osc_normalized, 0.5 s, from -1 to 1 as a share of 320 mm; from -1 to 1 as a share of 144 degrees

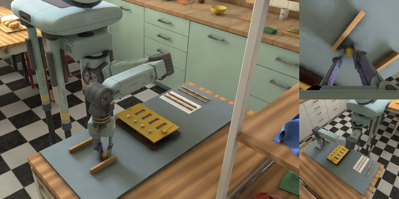R 622 -241 34, 1 0 -100, -76 -65 -1, 23. Base. Camera 1330 -679 770, -62 58 -53, 67 74 1

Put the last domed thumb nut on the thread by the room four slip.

[-0.001, 0.001, 0.034, 0.000, 0.000, 0.000, 0.77, 0.000, 0.000, 0.000]
